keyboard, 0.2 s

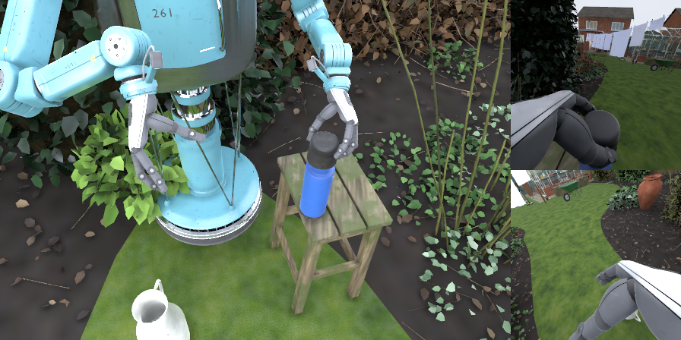R -141 525 472, 73 65 -22, -59 42 -69, 96, tips 15 -12 123, 21 106 124, 4 106 125. L 167 657 645, -50 71 -50, -71 -1 70, 67, tips 16 -7 125, 21 -89 125, 4 -89 125. Camera 1491, 0 76 65, 100 0 0

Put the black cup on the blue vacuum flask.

L> f15 x15
